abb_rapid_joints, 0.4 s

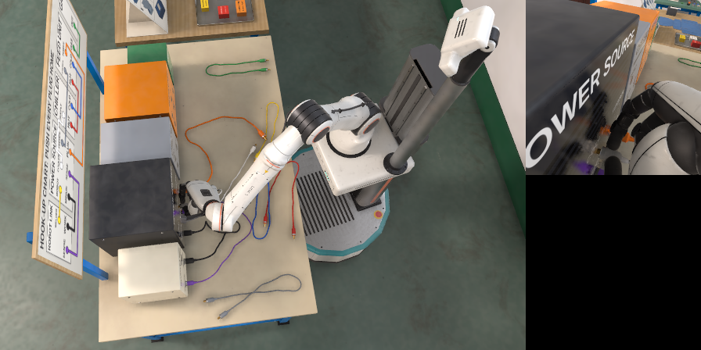R joints -19 42 94 143 -68 3, 723 38 107, 45 -8 -89, -15 -99 1, 0, tips 23 52 154, 30 81 158, 9 64 89, -14 61 80, -31 59 72. Torso joints 584. Base. Camera 660 605 1683, -15 -35 -93, -94 33 3
MoveAbsJ [-19.2,41.7,93.5,142.5,-68.3,2.9], vmax, fine, tool0;
g_MoveTo 0.0;
Set_thumb [23.1,51.9,154.2];
Set_index [30.3,81.1,157.9];
Set_middle [8.9,64.3,88.8];
Set_ring [-14.0,61.4,79.6];
Set_little [-31.2,59.5,72.0];
Set_torso [584.4];
Set_base [0.0,0.0,0.0];

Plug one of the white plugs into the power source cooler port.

MoveAbsJ [-19.0,42.6,91.6,142.7,-68.4,1.8], vmax, fine, tool0;
Set_thumb [27.5,69.7,144.5];
Set_index [29.5,61.9,146.1];
Set_middle [8.9,63.6,88.4];
Set_ring [-14.6,61.9,79.1];
Set_little [-31.0,59.4,72.1];
Set_base [0.2,0.0,0.0];
